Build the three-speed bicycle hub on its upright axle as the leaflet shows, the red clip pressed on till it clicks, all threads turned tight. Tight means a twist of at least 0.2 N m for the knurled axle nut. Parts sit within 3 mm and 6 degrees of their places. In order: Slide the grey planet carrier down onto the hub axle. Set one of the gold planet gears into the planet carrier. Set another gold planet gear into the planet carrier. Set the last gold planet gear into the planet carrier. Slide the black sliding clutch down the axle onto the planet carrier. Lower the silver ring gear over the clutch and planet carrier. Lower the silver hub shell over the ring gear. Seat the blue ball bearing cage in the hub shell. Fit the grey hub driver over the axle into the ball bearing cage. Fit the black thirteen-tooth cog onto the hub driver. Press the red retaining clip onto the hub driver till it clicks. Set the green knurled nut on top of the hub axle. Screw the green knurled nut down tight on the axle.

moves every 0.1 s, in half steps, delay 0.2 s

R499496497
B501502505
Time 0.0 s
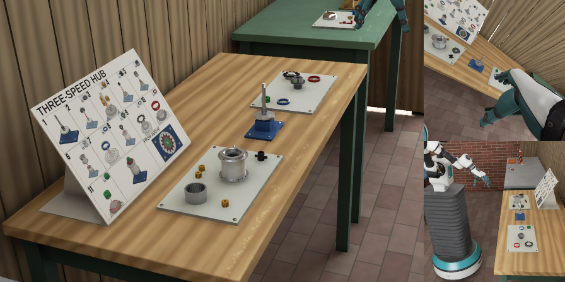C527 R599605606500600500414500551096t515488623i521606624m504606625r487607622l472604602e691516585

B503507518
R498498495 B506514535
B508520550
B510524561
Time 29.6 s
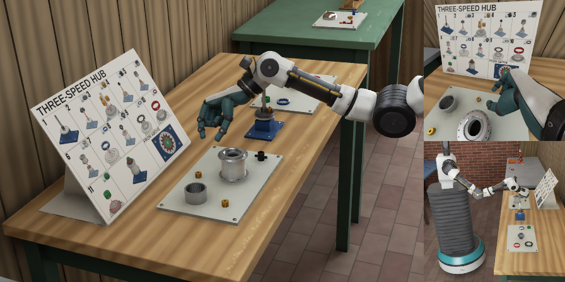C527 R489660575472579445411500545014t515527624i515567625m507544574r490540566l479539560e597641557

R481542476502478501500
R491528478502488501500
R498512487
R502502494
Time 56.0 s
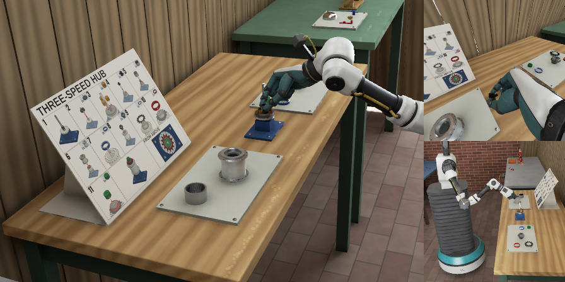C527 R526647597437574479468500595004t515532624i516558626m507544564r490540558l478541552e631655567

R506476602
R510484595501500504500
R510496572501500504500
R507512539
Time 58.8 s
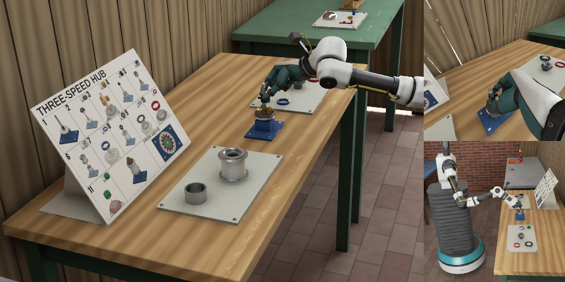C527 R528656628432572487478498598005t515532624i516558626m507545563r490542556l478542551e639645582

hold
hold
hold
R501496498t501505499i501495499
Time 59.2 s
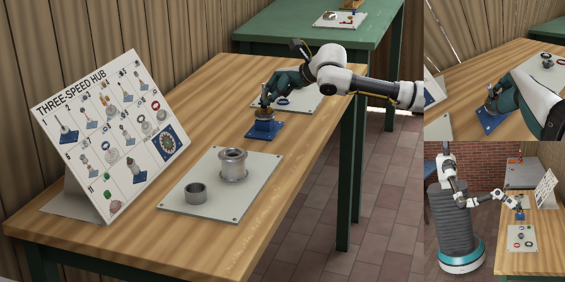C527 R528659628432572487478497598005t515532624i516558626m507545563r490542556l478542551e640646581

Rt499500500i499500500
Rt500498500i500502500
Rt500496500i500504500
Rt500493500i500509499m500500502r500499502l500499501
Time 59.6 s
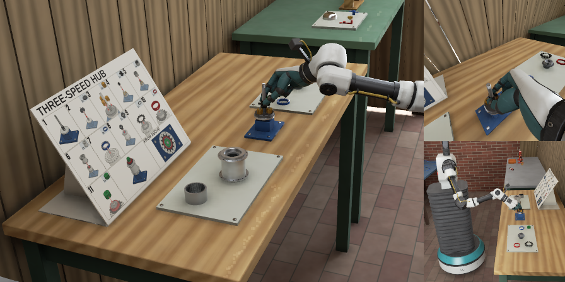C527 R528659628432572487478498598006t516531624i516559626m507545563r490542556l478542551e640646581

R501494496t500495500i499507499m500497504r501497503l501497503
Rt500499500m500500505r500499506l500498504
R507486498t500494500i500508500m499500506r500499504l501499506
R518470502t500484500i500518500m499500506r500500503
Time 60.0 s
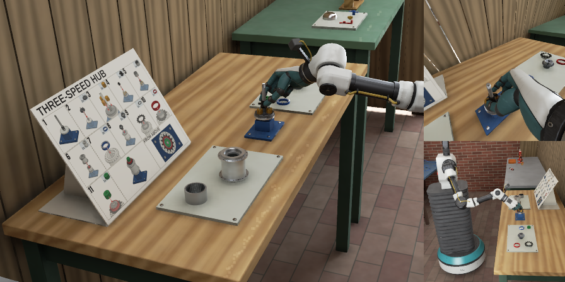C527 R528659628432572487478498598015t515525625i515566625m507544565r490541558l478541552e640646581

R530450500502498501500m500501504r500500502l501500504
R539430493502494501500m500500504r500500502l500500502
R534420472500488500500r500500502
R519418443499484497500r500500502
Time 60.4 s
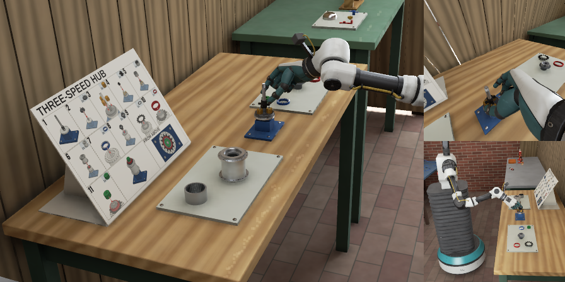C527 R531654628432572487478497598036t515512625i515582625m506544572r490540563l479540558e644642586

R496428418499480496500r500500502
R473444403501476496500l501499501
R455464401501474498500
R443480400501472498500
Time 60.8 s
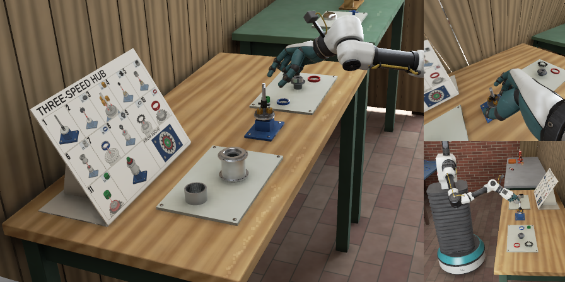C527 R535639618434573480469497595041t515509624i515585625m506544574r490540565l478540559e651631595

R436496402499470497500
R432506405501470496500
R429516408501468496500
R428522410503468497500
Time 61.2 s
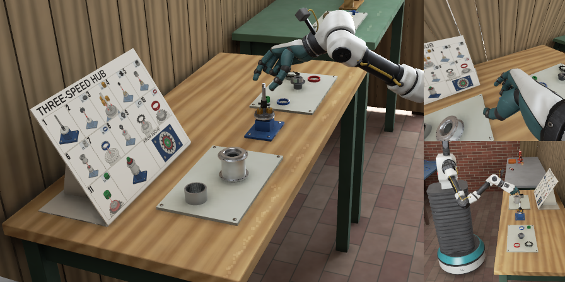C527 R524635598441574468451498587041t515509624i515585625m506544574r490540566l479539560e632645580

R429530415503466499500
R430536417503466499500
R431540420501466496500
R431546420503464497500
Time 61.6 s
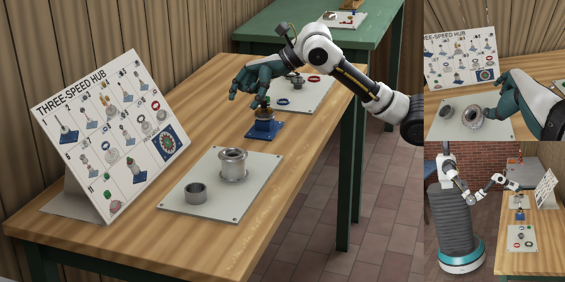C527 R509640580451576457432498574041t515509624i515585625m506544574r490540566l479539560e613651561

R431550420503462497500
R435556421503462497500
R440558425503464499500
R444564426504464499500
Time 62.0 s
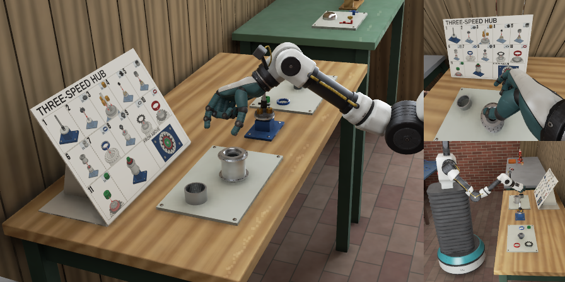C527 R495650564466578447416499554041t515509624i515585625m506544574r490540566l479539560e601648549

R454560434504468499500
R470550449503476499500
R486536469503486499500
R497516486
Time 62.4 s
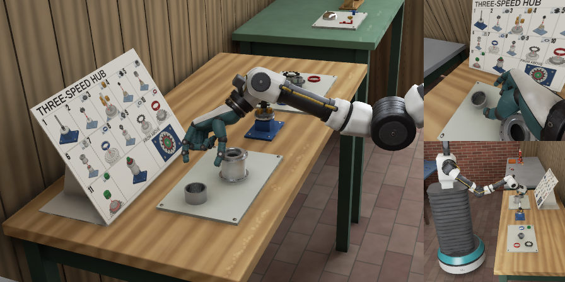C527 R484663549481579442405500531041t515509624i515585625m506544574r490540566l479539560e590641542

hold
hold
hold
R498508487
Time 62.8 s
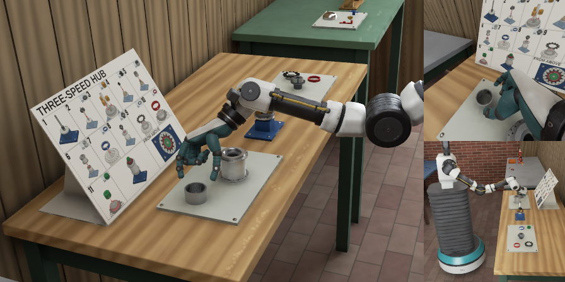C527 R482668545485580442403500524041t515509624i515585625m506544574r490540566l479539560e588639541

R497518473
R495524466
R496520469
R498510482
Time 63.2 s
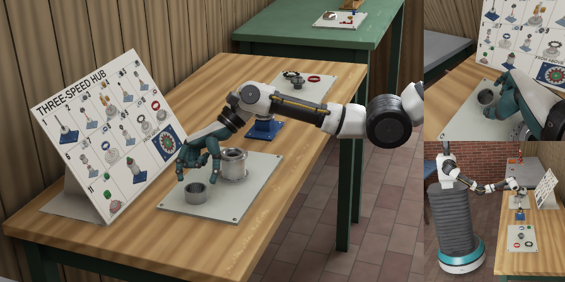C527 R481670543485580442403500525041t515509624i515585625m506544574r490540566l479539560e588639539

R501502492
hold
hold
Rt500504500i500494500
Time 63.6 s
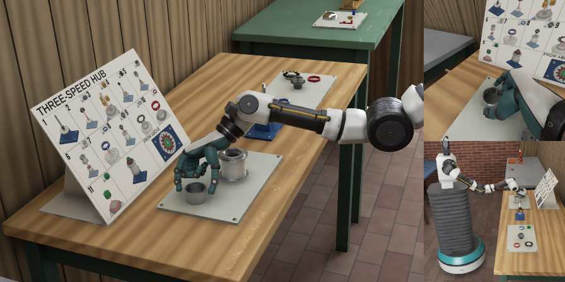C527 R480674539485580442403500525041t515509624i515585625m506544574r490540566l479539560e588639537

R503496497
R503498497t500504500i500495500
Rt500503500i500495500
Rt500503500i500495500
Rt500503500i500500501
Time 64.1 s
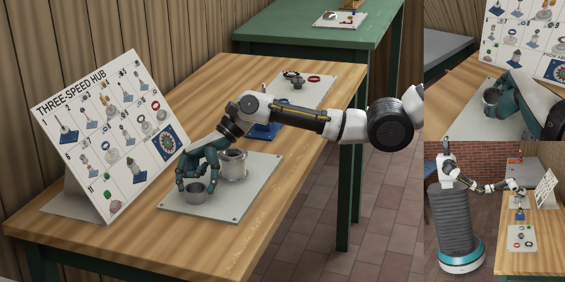C527 R480674539485580442403500525034t515512624i515579625m506544574r490540566l479539560e588639537

Ri500497500
Rt500509499i501490499m500500498r500501498l500501498
Rt501515498i502483497m500500497r500500497l500500497
R503490499t501517498i502483497m500500497r500500497l501500497
R503476499t501519497i502481496m500500497r500500497l501500497
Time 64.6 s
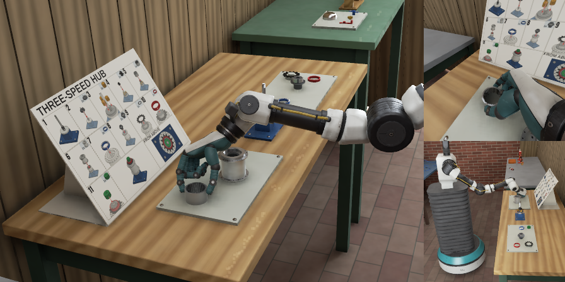C527 R480674539485580442403500525031t515515624i515577626m506544573r490540565l479539559e588639537

R505458508499500502500m500500497r500500497
R515442524499502502500m500500497r500500497l500500498
R526430546500506500500m500500497r500500497l500500498
R537424562498510499500
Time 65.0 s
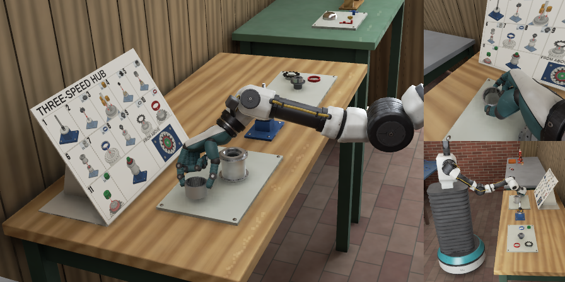C527 R481669540484580442403499525030t515515624i515576625m506544569r490540561l479539555e588640537

R545424574498514499500m500500497r500501497l500501498
R552428580500516500500
R554434581500518500500m500500497l500501498
R555438582499520502500
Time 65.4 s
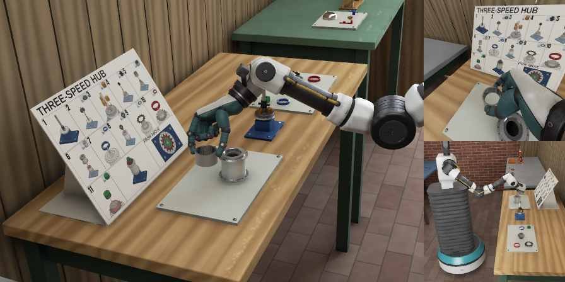C527 R489655553480579443406500533030t515515624i515576625m506544566r491540558l479540553e592642545

R557448584500522500500m500501498r499501499l500501499
R558452587500524500500
R556458591498526499500
R558464593500526500500t502518497r500502499l500501500
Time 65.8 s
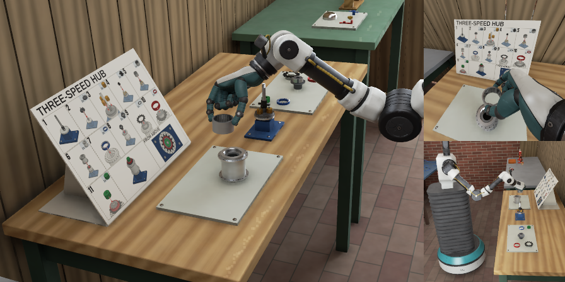C527 R499644571471579446411499547030t515515624i515576625m506545563r490541556l478541551e601644558

R556470593500528500500
R555474594500530500500
R554478598500532500500
R554484598501534498500
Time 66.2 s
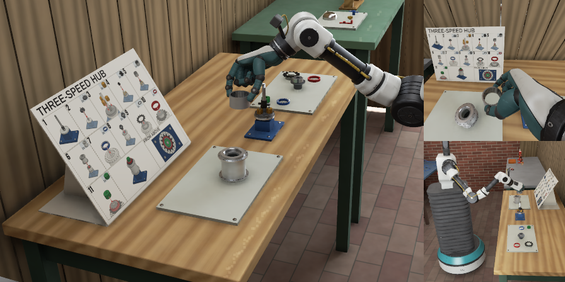C527 R511637591461579453422500563030t515515624i515576625m506545563r490543556l478542551e613643573

R551490599501534498500
R549494601503536499500
R544500595503534499500
R540508583500532500500
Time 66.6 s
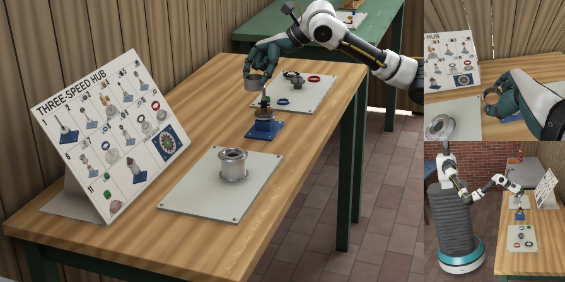C527 R521635612452579463439500579030t515515624i515576625m506545563r490543556l478542551e627637587

R528526559500524500500
R513548528
R502562505
R501568496
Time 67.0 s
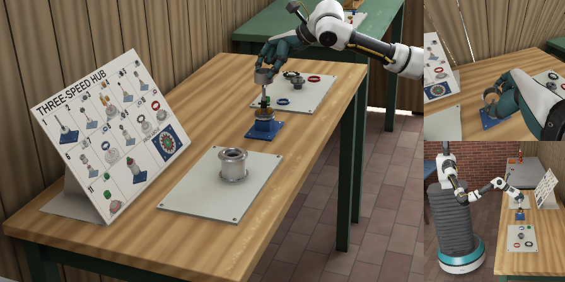C527 R528639627446580473456500590030t515515624i515576625m506545563r490543556l478542551e636632593

R501562496
R503554497
R501538496
hold
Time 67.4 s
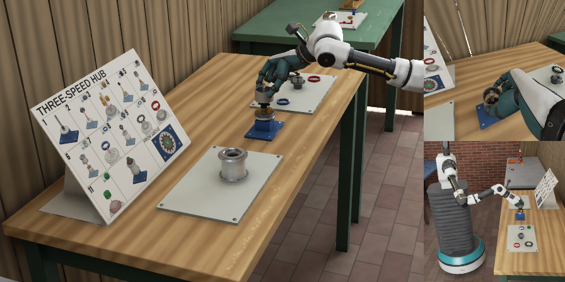C527 R528653627446580474456500590030t515515624i515576625m506545563r490543556l478542551e638637589

R501500498
hold
hold
hold
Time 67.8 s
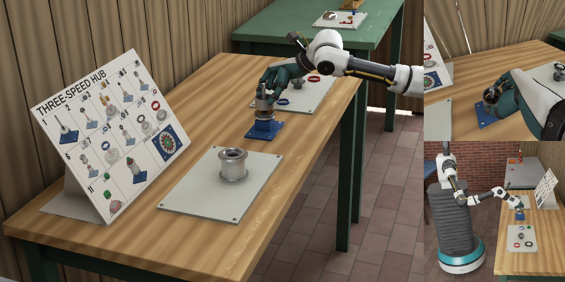C527 R528657627446580474456500590030t515515624i515576625m506545563r490543556l478542551e638640587

hold
R501498498
R499504497501502498500
R501508498
R501508496
R503510497
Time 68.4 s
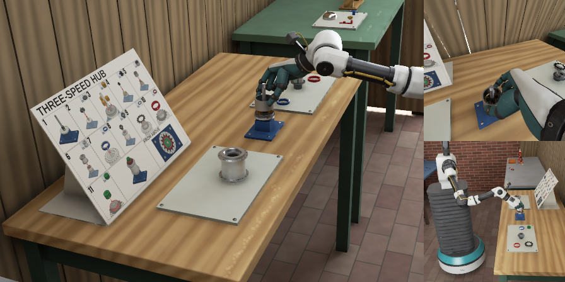C527 R527658627446580474457500590030t515515624i515576625m506545563r490543556l478542551e637640587

R503510499
hold
hold
R501496496
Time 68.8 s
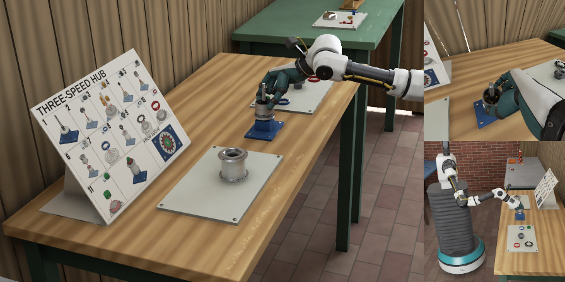C527 R527661628446580474457500590030t515515624i515576625m506545563r490543556l478542551e637641586

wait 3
Rt501514498i501486498
Rt500505500i500495500
Rt500499500i500501500
Rt500497500i500503500
Rt500495500i500505500
Rt500494500i500507500m500499505r500498504l501498503
Rt499497500i500504500m500499506l500499503
Rm500500506r500498507l500499504
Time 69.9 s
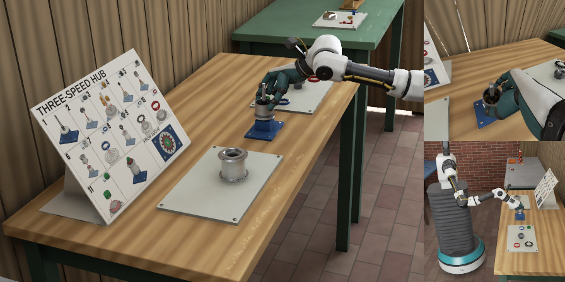C527 R527661628446580474457500590037t516511625i515581626m506545563r490543556l478542551e637641586

Rt500501500m500500506r500500504l500499502
Rt500501500m500500505r500500502l500500502
Rm500499504r500500502l501499504
Rl501499503
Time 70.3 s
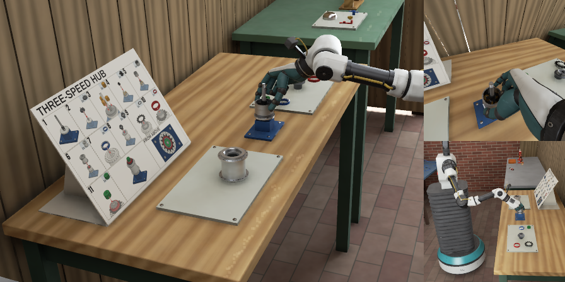C527 R527661628446580474457500590040t515509625i515584626m506544571r490541562l478540555e637641586

Rm500500501r500500502l501499503
Rr500500502
R501484498
R503468499
R503454499
